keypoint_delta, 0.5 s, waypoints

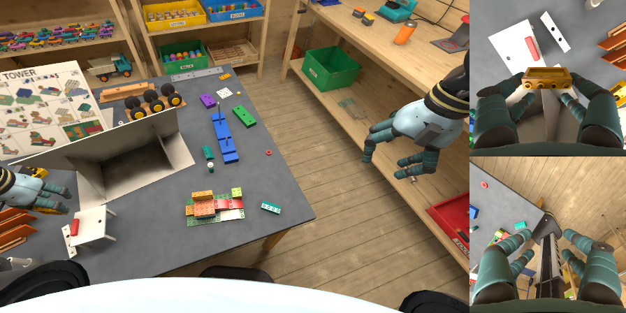R 312 338 219, -5 100 -6, 80 0 -60, 46, tips 19 -31 131, 19 31 131, -19 31 131, -19 -31 131. L -486 501 190, -1 100 9, -100 -1 5, 59, tips 19 37 132, 19 -39 131, -19 -29 131, -19 30 131. Base. Head 4 56. Camera 1465, 0 83 56, 100 0 0

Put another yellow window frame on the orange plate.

R500500500504500497497500502t500500500i500500500m500500500r500500499 L634484532571501543469500434t500495499i500507500m500498500r500502500 B500500500
